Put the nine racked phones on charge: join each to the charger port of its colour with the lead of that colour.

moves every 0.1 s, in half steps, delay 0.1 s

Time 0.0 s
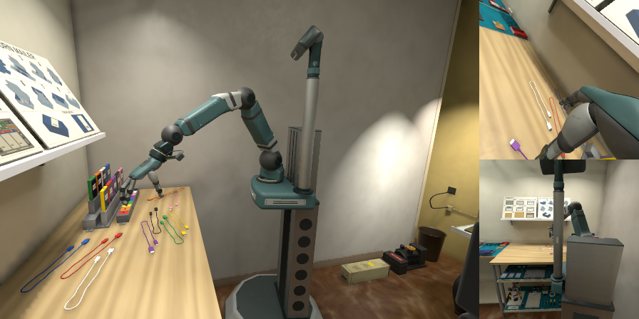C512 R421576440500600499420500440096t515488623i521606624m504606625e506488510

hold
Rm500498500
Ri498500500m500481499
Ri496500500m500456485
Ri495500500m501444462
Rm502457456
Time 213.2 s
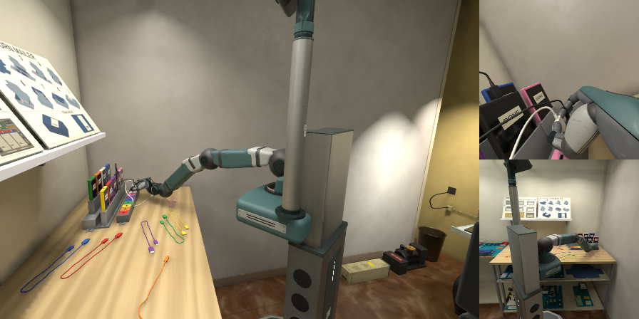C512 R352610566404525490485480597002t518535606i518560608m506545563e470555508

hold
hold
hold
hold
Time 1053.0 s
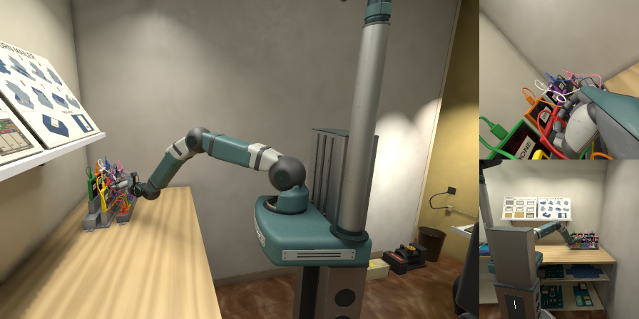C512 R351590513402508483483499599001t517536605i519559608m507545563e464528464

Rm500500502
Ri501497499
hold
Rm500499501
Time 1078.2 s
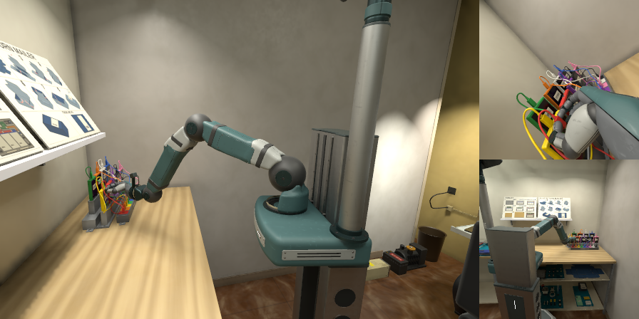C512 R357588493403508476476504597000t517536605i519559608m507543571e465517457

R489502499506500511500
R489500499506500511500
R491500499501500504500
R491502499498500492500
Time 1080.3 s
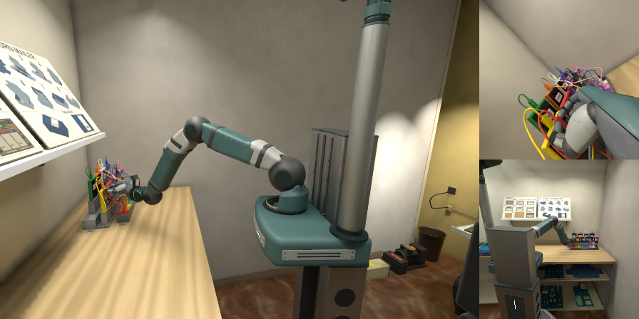C512 R357588493403505476476499597000t517536606i518559609m507543569e464519457

R498498501514500504500
R496500501514500504500
R496500501514500504500
R496498501514500504500
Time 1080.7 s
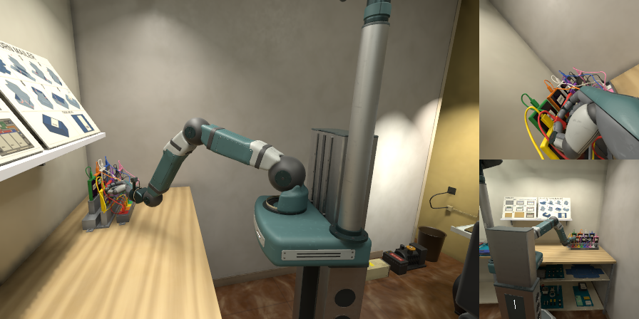C512 R357587494403505476476490597000t517536606i518559609m507543568e464521458

hold
R496500501
hold
hold
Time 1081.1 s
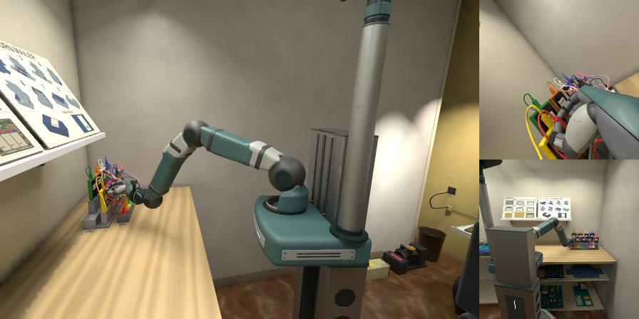C512 R357587494403505477476485596000t517536606i518559609m507543568e463522458

hold
R496498501502500499500i501496498
R496498501504500501500t501503500
R496498501i500497499m500500501
Rt501502500i500497499m500500502
R494500500
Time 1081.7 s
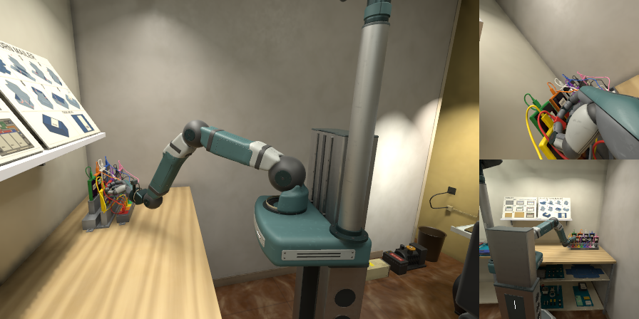C512 R357587494403505477477483596001t516535606i518559609m507543568e463522458

Rm500500502
R492500500501500497500
R492500501503500495500
R492500501502500493500m500500501
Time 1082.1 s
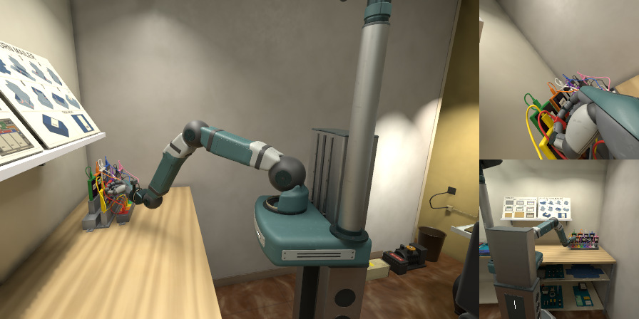C512 R357587494403506477476483596000t516536605i518559609m507543570e463522458

R492500501
R491500499499500503500
R489500499499500509500
R489500499497500511500
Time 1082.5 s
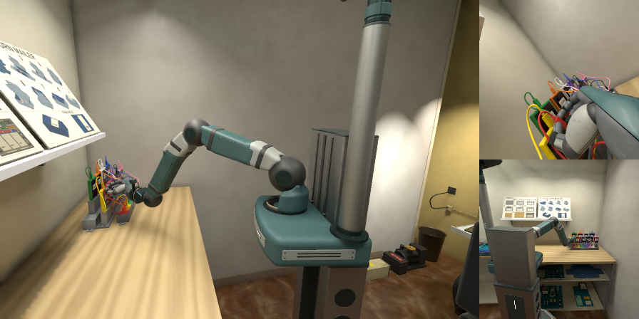C512 R357587494403506477476483596000t516536605i518559608m507543571e463522458

R489500499497500509500m500500501
R490500501501500502500
R490500501502500493500
R490500501503500491500
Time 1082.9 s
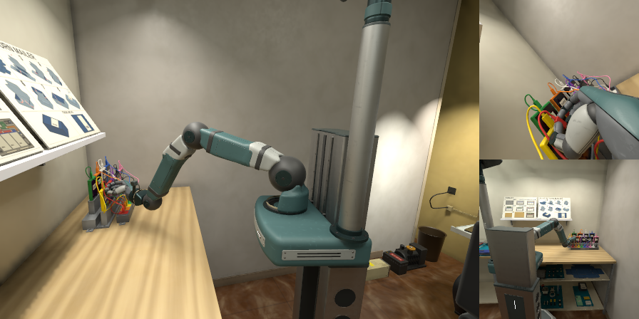C512 R357587494403502477477483596000t516536605i518559608m507543572e463524458

R489500499503500491500
R489500499501500497500
R489500499497500505500
R489502499497500511500
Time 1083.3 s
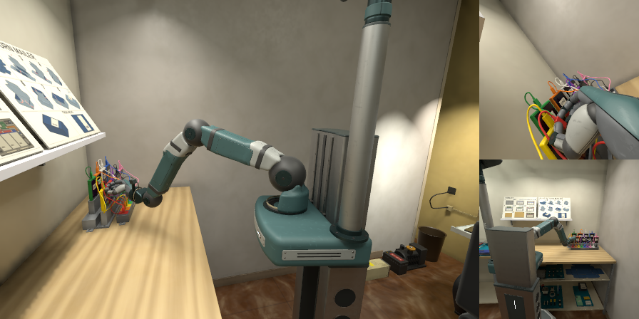C512 R357587494403507477476483596000t516536605i518559608m507543572e463522458

R489502499499500511500
R489500499501500502500
R489500499500500494500
hold
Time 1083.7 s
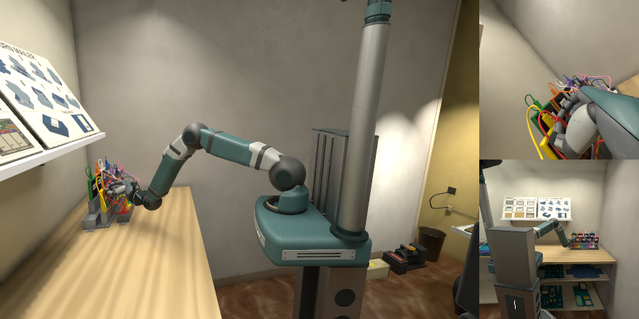C512 R357587493403502477477483596000t516536605i518559608m507543572e463524458

R490500501501500497500
hold
hold
hold
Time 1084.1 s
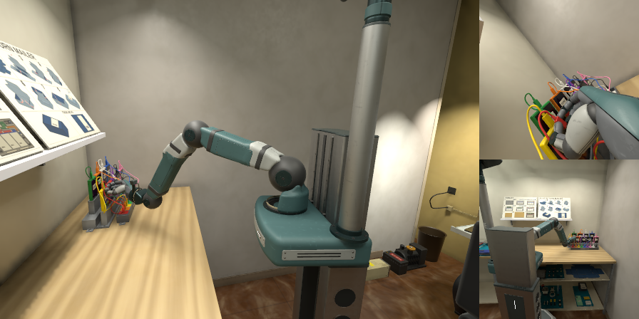C512 R357587494403505477476483596000t516536605i518559608m507543572e463522458

hold
hold
hold
hold
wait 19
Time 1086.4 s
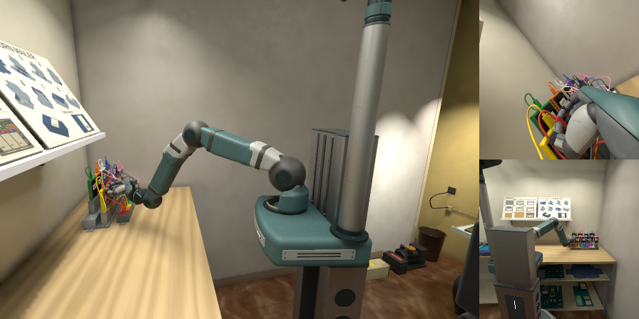C512 R357587494403505477476483596000t516536605i518559608m507543572e463522458

hold
hold
hold
hold
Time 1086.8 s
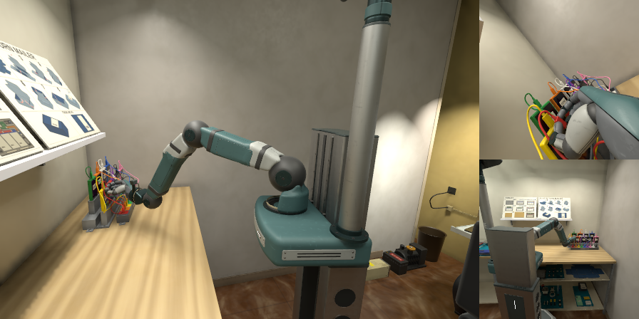C512 R357587494403505477476483596000t516536605i518559608m507543572e463522458

hold
hold
hold
hold
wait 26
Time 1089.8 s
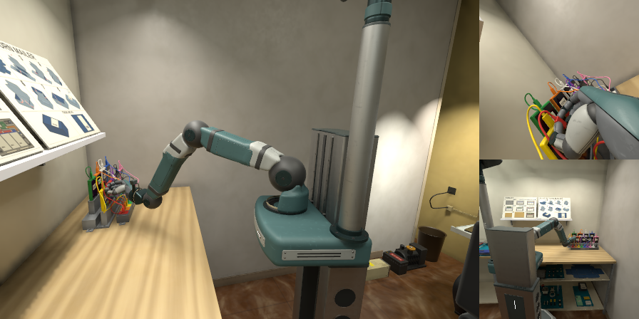C512 R357587494403505477476483596000t516536605i518559608m507543572e463522458

hold
hold
R494500500
R496500501t502503501
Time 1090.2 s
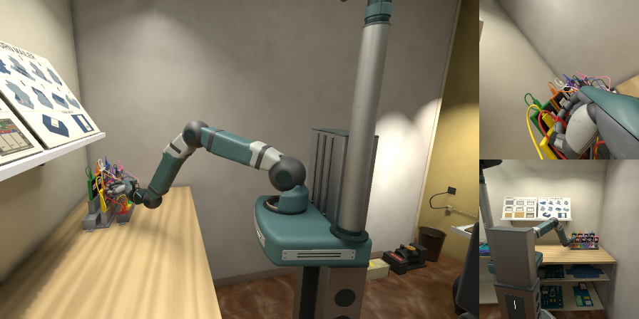C512 R357587494403505477476483596000t516536605i518559608m507543572e463522458

R499500503m500500498
R503500501i501496498
R503498501496500499500m500500497
R504496499489500497500
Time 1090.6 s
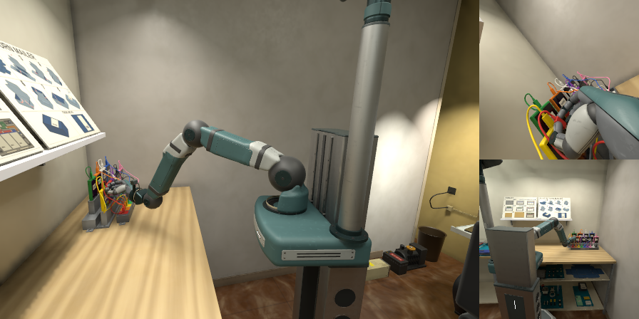C512 R357587494403505477477483596000t516536606i518559609m507543570e463521458

R505494494484500497500
R504494492484498495500
R502496493484498495500
R500494494486500496500
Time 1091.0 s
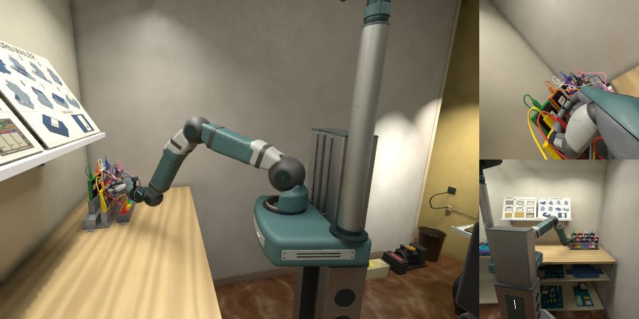C512 R358586492403505476476493597000t517536607i518559608m507543569e464518457

R499498496491500497500
R497498497493500498500
hold
R497500499
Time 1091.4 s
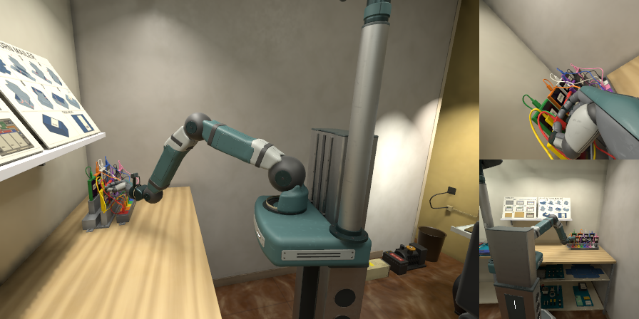C512 R358585492403505475475502597000t517536607i519559608m507543569e465515456

hold
R498500501
hold
hold
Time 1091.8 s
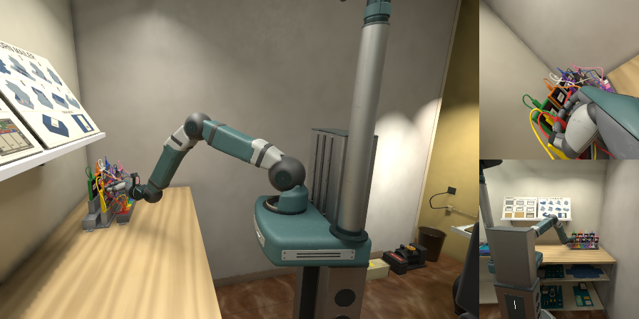C512 R358585492403505475475502597000t517536607i519558608m507543569e465515456

hold
R498500501501500497500
R497500499501500496500i500497499
R497500499503500495500m500501501
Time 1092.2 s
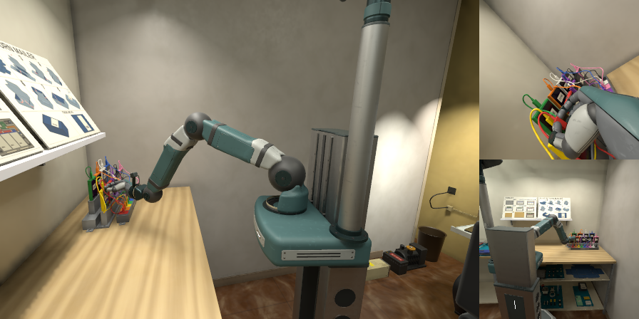C512 R358585492403507475475502597000t517536607i518558608m507543569e465515456

R497500499502500493500t500502499
R496500499502500493500m499500502
R496500499502500493500
hold
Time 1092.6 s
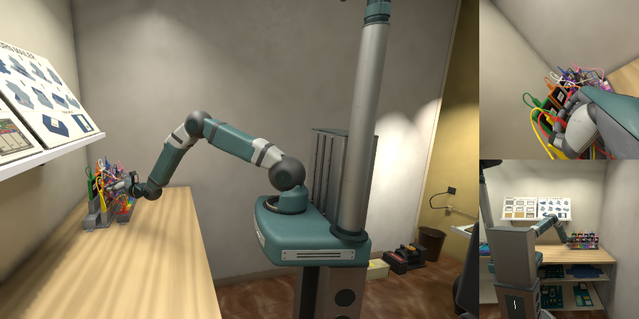C512 R357585492404512475475502597000t517535606i518558608m506543570e466513456

R496502499501500496500m500500501
hold
R495500497
hold
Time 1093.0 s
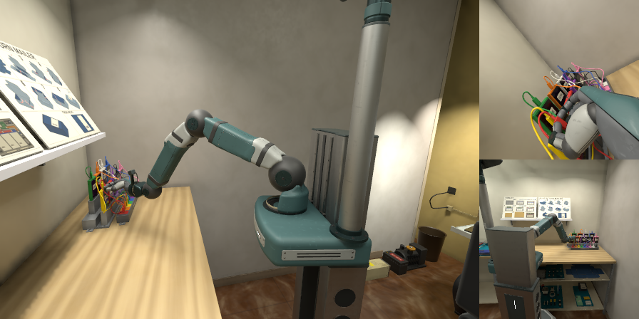C512 R357586492404514475475502597000t517535606i518558608m506543571e466513456

Rm500500501
hold
R496502499
hold
hold
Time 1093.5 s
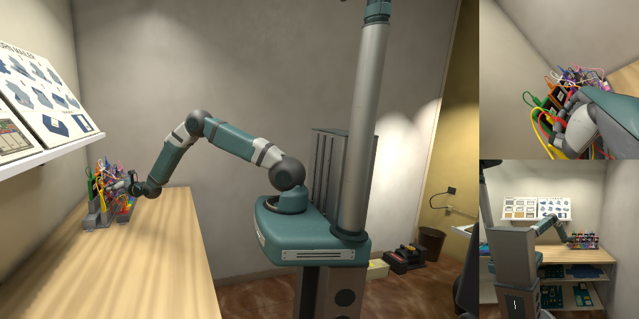C512 R357586492404514475475502597000t517535606i518558608m506543572e466513456

hold
R495500497501500497500
R495500497502498493500
R495500497502498493500
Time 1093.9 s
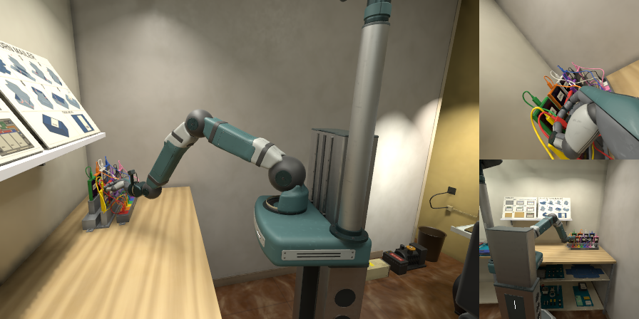C512 R357586491404515475475501597000t517535606i518558608m506543572e467512455

R493502498503500495500
R493502498500500500500
R493502498497500505500
R493502498498500507500
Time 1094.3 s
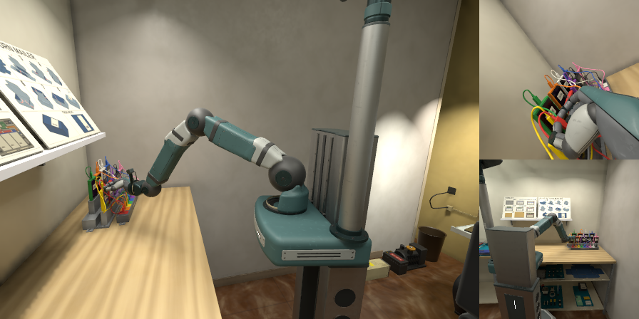C512 R357586491405517475474502597000t517535606i518558607m506543572e466512455

R493502498498500507500
R493502498499500503500
R495500497501500496500
R495500497504498492500
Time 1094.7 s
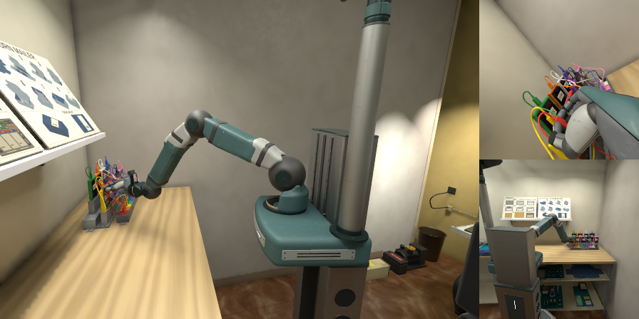C512 R357586491404514475475502597000t517535606i518558607m506543572e466513455

R495502497503498491500
hold
R495502497501500496500
R495502497501500496500
